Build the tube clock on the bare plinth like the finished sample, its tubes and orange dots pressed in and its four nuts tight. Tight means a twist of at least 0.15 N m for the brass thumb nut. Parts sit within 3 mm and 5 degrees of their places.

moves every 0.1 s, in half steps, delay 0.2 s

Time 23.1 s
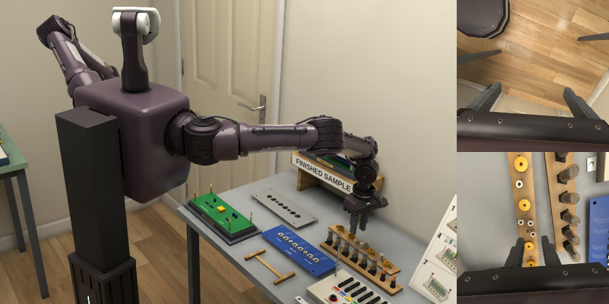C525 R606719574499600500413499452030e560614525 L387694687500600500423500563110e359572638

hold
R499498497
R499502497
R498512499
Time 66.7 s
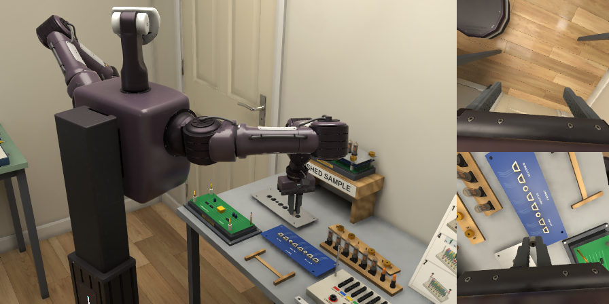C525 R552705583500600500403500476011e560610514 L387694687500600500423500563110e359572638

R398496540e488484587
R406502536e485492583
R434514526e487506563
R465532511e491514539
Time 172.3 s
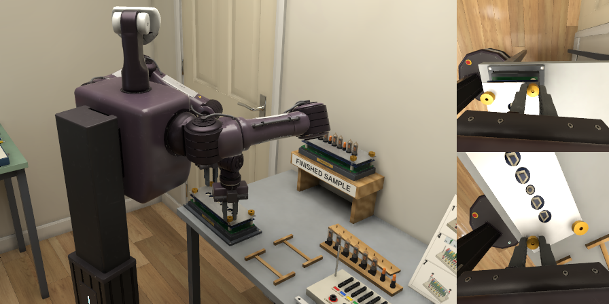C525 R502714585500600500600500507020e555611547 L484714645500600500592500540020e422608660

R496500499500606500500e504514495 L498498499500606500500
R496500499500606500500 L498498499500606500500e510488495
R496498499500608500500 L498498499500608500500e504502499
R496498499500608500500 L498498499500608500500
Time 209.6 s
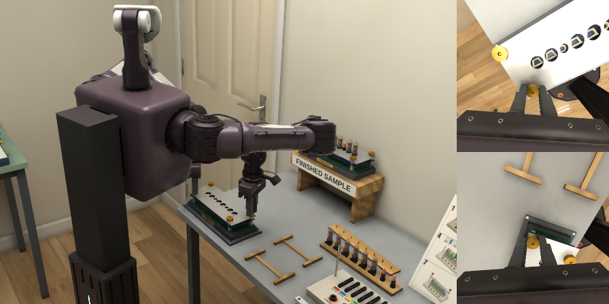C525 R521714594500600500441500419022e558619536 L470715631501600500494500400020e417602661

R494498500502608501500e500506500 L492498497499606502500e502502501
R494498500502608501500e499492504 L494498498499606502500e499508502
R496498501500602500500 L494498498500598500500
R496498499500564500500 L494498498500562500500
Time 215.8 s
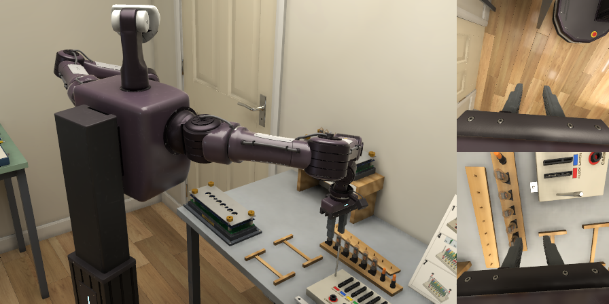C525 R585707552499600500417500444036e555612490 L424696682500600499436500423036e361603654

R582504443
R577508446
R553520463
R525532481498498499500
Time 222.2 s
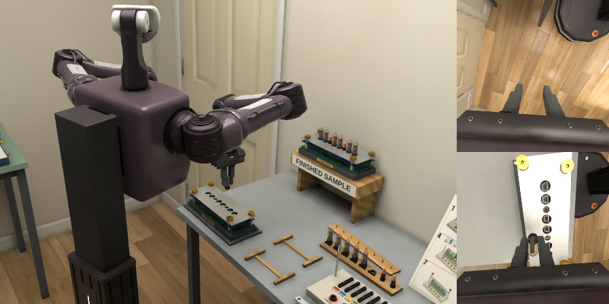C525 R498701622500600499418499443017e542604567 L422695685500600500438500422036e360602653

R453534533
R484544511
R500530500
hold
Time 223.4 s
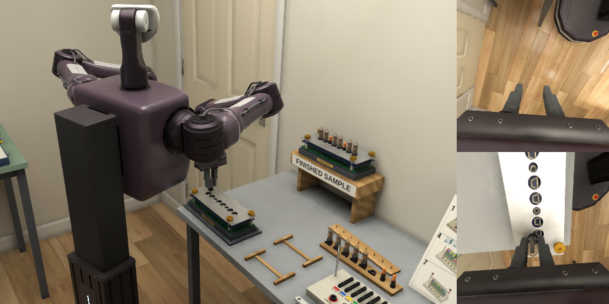C525 R485709632500600500418500443017e527608580 L422695685500600500438500422036e360602653

hold
hold
R496498494
R491500490
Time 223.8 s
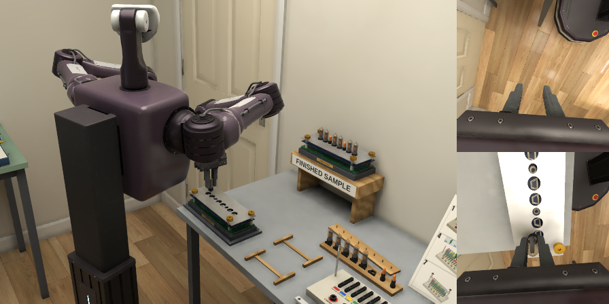C525 R485709632500600500418500443017e527608580 L422695685500600500438500422036e360602653

R487502489500498500500
R489502490
R494504492
R499506496
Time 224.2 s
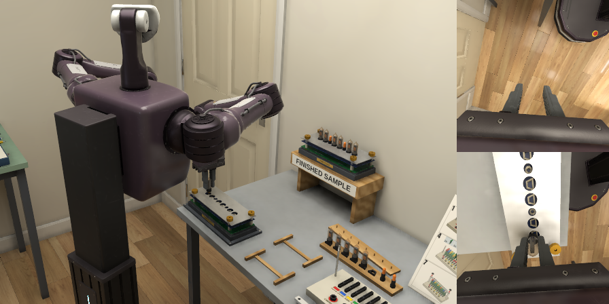C525 R482710631500600500418500442017e527608580 L422695685500600500438500422036e360602653

R501508498
R499508497
R499506496
R501504496
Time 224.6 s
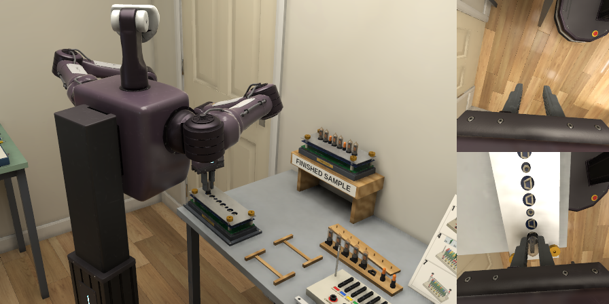C525 R482712631500600500418500442017e526609581 L422695685500600500438500422036e360602653

R501504496
R501506498
R499504497
hold
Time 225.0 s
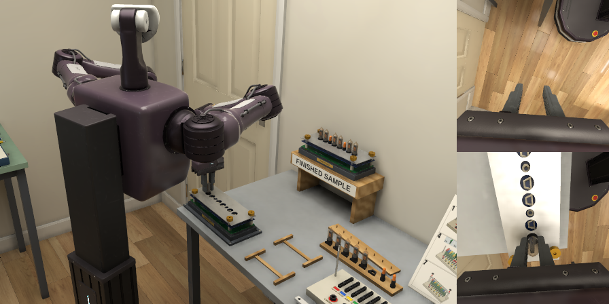C525 R482713631500600500418500442017e526610581 L422695685500600500438500422036e360602653

hold
R499504496
R499510496
R499514496
R499518496
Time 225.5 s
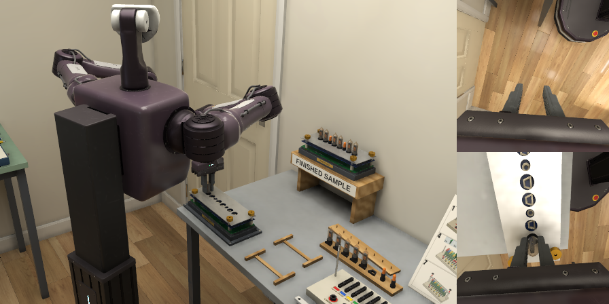C525 R482714631500600500418500442016e526611581 L422695685500600500438500422036e360602653

R499518496
R499516496
R499506496
R499496496
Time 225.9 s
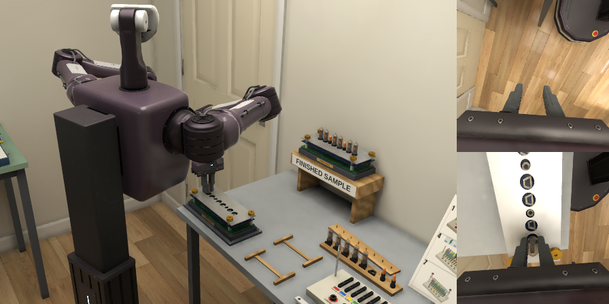C525 R482714631500600500418500442016e526611581 L422695685500600500438500422036e360602653

R499494496
hold
hold
hold
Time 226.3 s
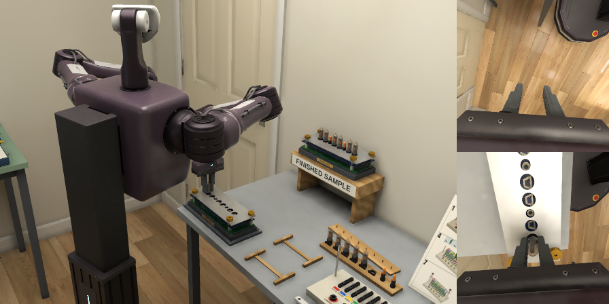C525 R482714631500600500418500442016e526611581 L422695685500600500438500422036e360602653

hold
R499496496500500500517
hold
R499498496
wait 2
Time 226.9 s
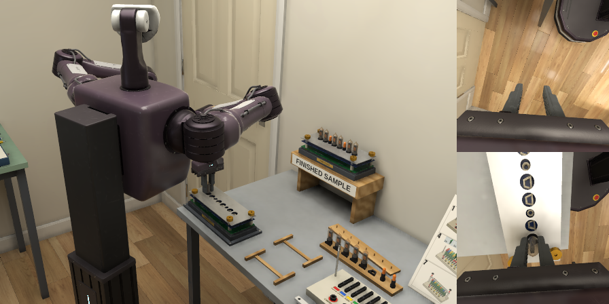C525 R482714631500600500418500442017e526611581 L422695685500600500438500422036e360602653

hold
hold
hold
hold
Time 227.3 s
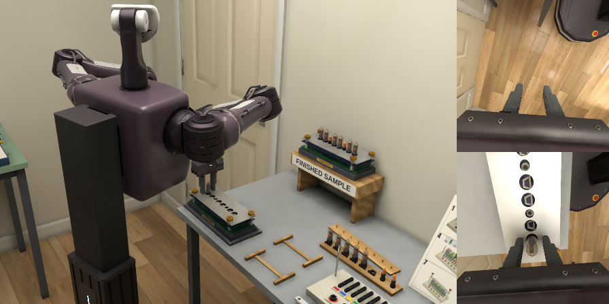C525 R482714630500600500418500442033e526611581 L422695685500600500438500422036e360602653

R499470497
R504444495e506464494
R523434480
R544440464
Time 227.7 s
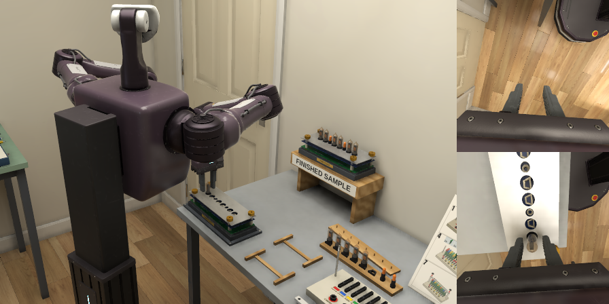C525 R482709631500600500418500442033e526610581 L422695685500600500438500422036e360602653

R565464450
R582488439
R587502434e558492433
R587504436e553492429
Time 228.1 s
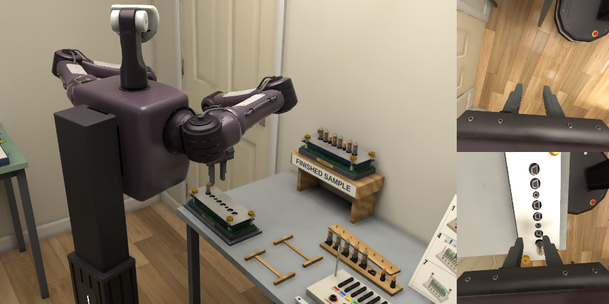C525 R493700622500600500418500442033e536602572 L422695685500600500438500422036e360602653

R585504436e548492426
R583506435e543494424
R585506436e538496420
R585506436e531500420
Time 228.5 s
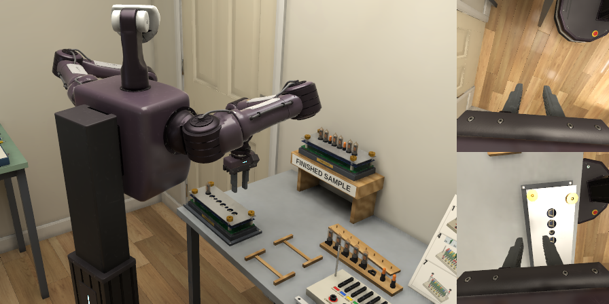C525 R513701609500600500418500442033e549600555 L422695685500600500438500422036e360602653

R585504436e525498420
R587504434
R587504436
R585506436
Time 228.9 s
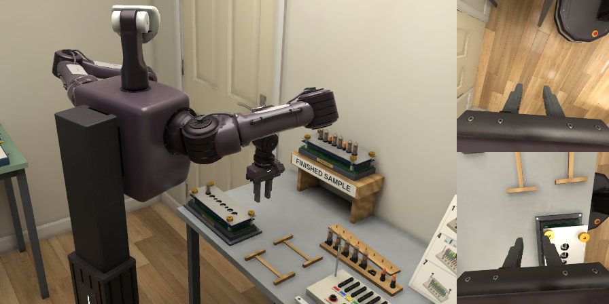C525 R532702595500600500418500442033e557599536 L422695685500600500438500422036e360602653

R585506436
R585504436
R587504436
R587506436
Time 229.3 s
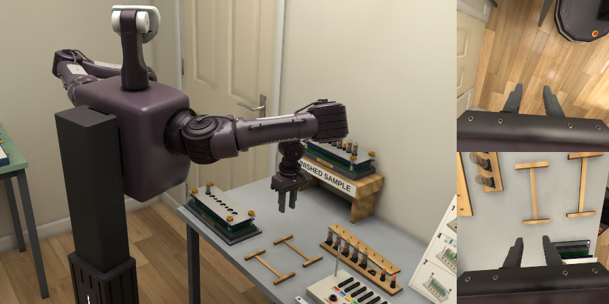C525 R551703582500600500418500442033e559601517 L422695685500600500438500422036e360602653

R585504436
R585504436
R584504438e493520464
R584506438e494520473
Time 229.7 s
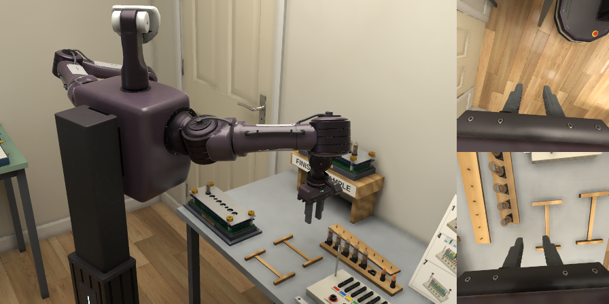C525 R571705568500600500418500442033e558604503 L422695685500600500438500422036e360602653

R585506436
R584504438
R582508437
R579512442
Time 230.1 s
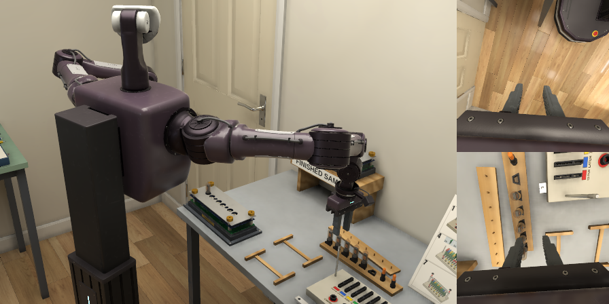C525 R590706554500600500418500442033e557607495 L422695685500600500438500422036e360602653

R554524459
R526534479
R507524492
hold
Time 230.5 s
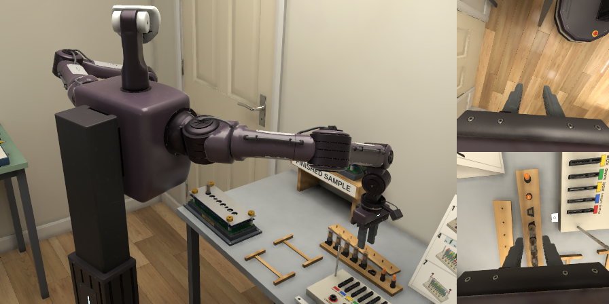C525 R605711543499600500418500442033e557609495 L422695684500600500438500422036e360602653

hold
R498496499500502500500
R498498499
hold
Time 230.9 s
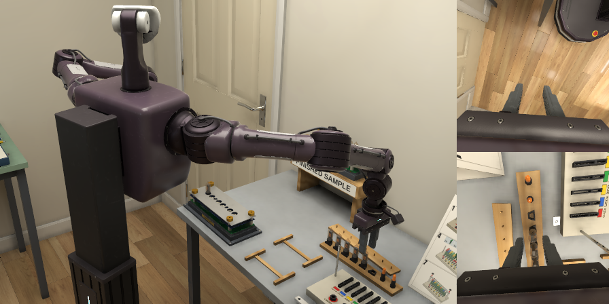C525 R605713543500600500418500442033e557610496 L422695685500600500438500422036e360602653

hold
hold
R496498501
hold
R496498501
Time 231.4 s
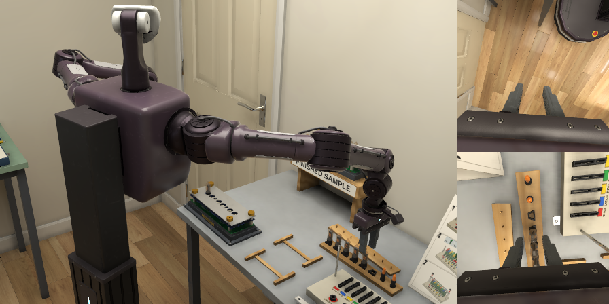C525 R605713543500600500418500443033e557610497 L422695685500600500438500422036e360602653

hold
hold
hold
R499512497
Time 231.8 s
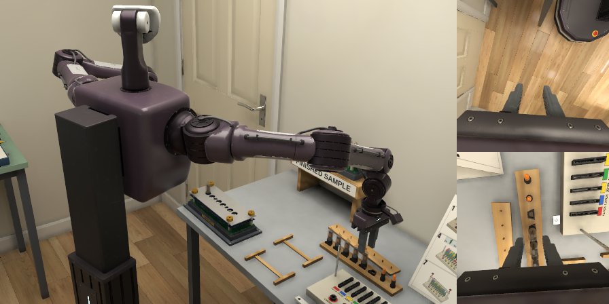C525 R605713544500600500418500443033e557610497 L422695685500600500438500422036e360602653

R498526499
R498534499
R498536499e505522516
R498534499e504524514
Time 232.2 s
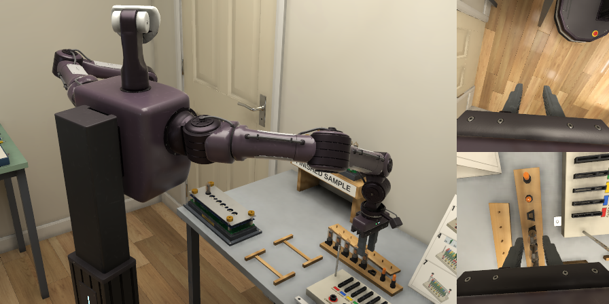C525 R605717544500600500418500443033e558611498 L422695685500600500438500422036e360602653

R496530499e502518513
R498516499
hold
hold
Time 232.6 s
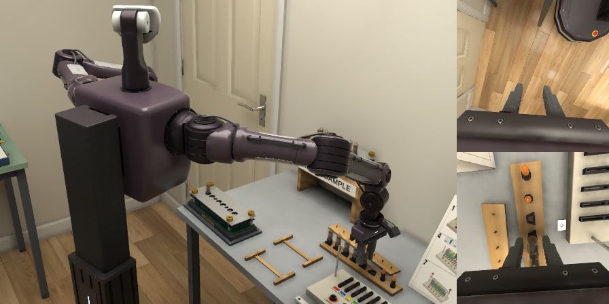C525 R605724544499600500418499443033e558615500 L422695685500600500438500422036e360602653

R497498497500500500474
hold
hold
R498498499
hold
